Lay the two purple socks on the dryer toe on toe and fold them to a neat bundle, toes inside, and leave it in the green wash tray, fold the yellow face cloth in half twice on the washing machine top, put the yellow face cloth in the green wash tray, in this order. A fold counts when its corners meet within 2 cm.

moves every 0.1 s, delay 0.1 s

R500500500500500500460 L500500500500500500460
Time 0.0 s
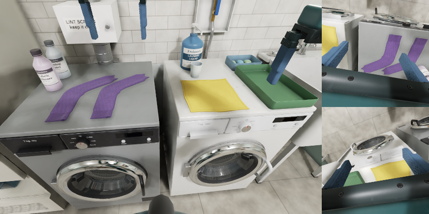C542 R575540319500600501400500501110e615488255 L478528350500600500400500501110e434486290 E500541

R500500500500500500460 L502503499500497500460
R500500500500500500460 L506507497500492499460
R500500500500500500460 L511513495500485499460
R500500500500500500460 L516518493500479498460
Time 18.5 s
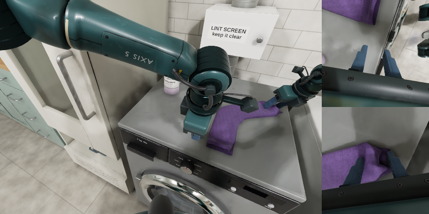C541 R621604374489591541599508509047e625545277 L529580319512596525457528414034e451504304 E500541

R490503499
R491503499499500501490
R493503499 L500500501
R495503499500500500490
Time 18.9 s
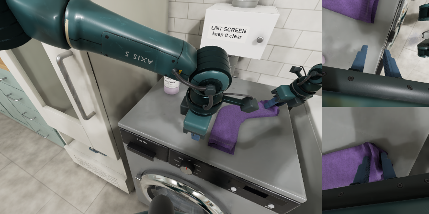C542 R618604373488591540599509510024e625545277 L529580319512596525457528414034e451504304 E500541

R494503499
R496504499499500500492
R496504499499500500493
R498504499
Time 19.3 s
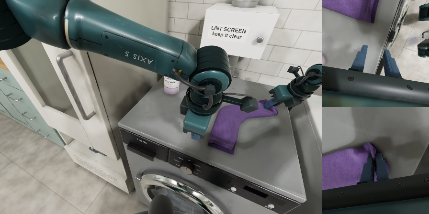C541 R616604373488591540599509510006e625545276 L529580319512596525457528414034e451504304 E500541

R499504499499500500495
hold
hold
hold
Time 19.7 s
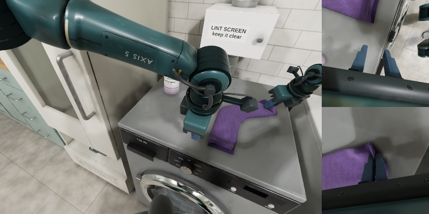C542 R615604373488591540599509510004e625545276 L529580319512596525457528414034e451504304 E500541

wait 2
R496495496499498499500 L492499501499497500500
R490486493499497498500 L482499501498494500500
R482476490499495497500 L468497501497489500500
R476470486498492496500 L458496501496486499500
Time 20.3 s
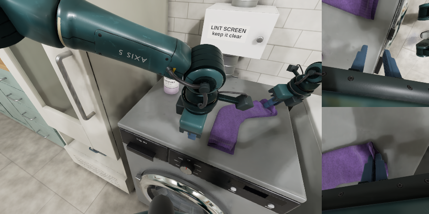C542 R613601371488591539599508512004e626543275 L525580319511596524461526412034e447504304 E500541

R472472484497489494500 L453496502496484498500e459493492
R471478483497488493500 L453496501495483498500e460494490
R471483483498487493500 L454496501495483499500e459497488
R472486483498487492500 L453496502495484499500e459500487
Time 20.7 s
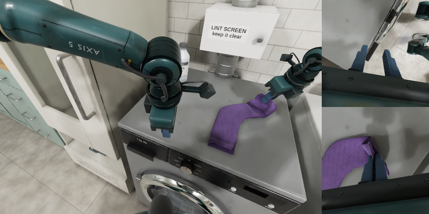C542 R603591366490593536597501524004e627539273 L509579320509597521480522405034e430501301 E500541

R472490483498487492500 L454496502496484498500
R472492484498487492500 L454496502496483497500
R472495484499486492500 L454497501496483497500
R471498483500486492500 L453496501496483497500
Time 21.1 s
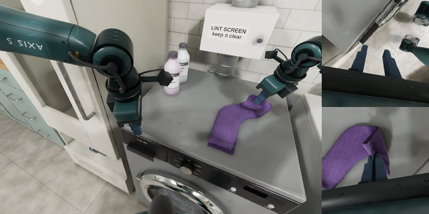C542 R589585358496595531589489544004e627537274 L486577321507598516509515402034e411502294 E500541

R471503481500486491500 L453496502496483497500e463507473
R469507481500485491500 L454495502497483497500
R468510481501485491500 L456495502497484497500
R468513480502486491500e493498510 L458496502497485497500
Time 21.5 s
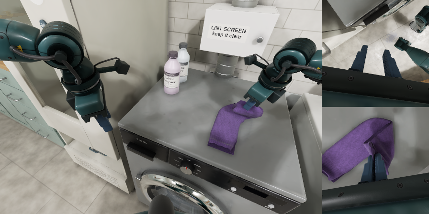C542 R578585351501595531577480560004e625536276 L468575321509599513532509406034e394506282 E500541

R471515483502488492500 L467498501498488498500
R475517486502490494500 L477499501499491498500
R479519488501492496500 L484498501499494499500
R480520488501493496500 L485498501499494499500
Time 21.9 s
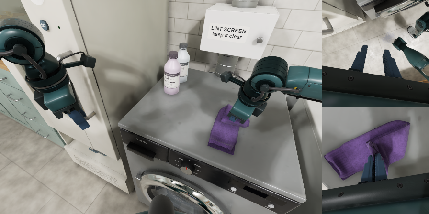C542 R564591343507594535561469573004e622536281 L452573322511599511550504414034e384512272 E500541

R480519487502493496500 L482498501499493499500
R482515487502495497517 L478498501499492498500
R489508490501497498500 L482499501500493498500
R495501494 L488500501500496499500
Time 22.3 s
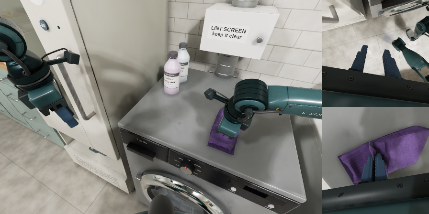C542 R555599337508592538550463578007e618539285 L443572322513599511560501420034e379515267 E500541

R498498497 L493499501500498500500
R499497499 L495499500500498500500
hold
hold
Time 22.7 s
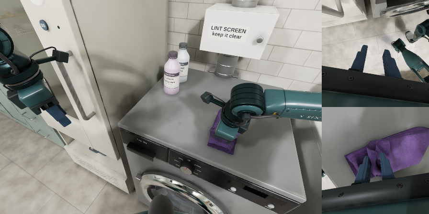C542 R553599335509592539549462578021e618539286 L439572323513598512564501423034e377517264 E500541

hold
hold
hold
R498493496500500500514
R497486493500500500532
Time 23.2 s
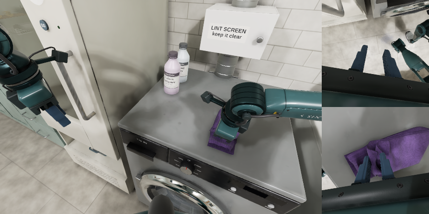C542 R553599335509592538549463579022e618539286 L439572323513598512564501423034e377517264 E500541

R498480495499501501500
R502479501497501502500
R511483516494503505500
R519490530492505508500
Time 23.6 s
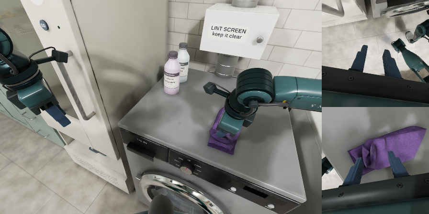C542 R553590335507593536551466579053e618536285 L439572323513598512564501423034e377517264 E500541

R523495536490506510500
R522497536490506511500e499499501
R521500534491506511500
R519502531492505510500
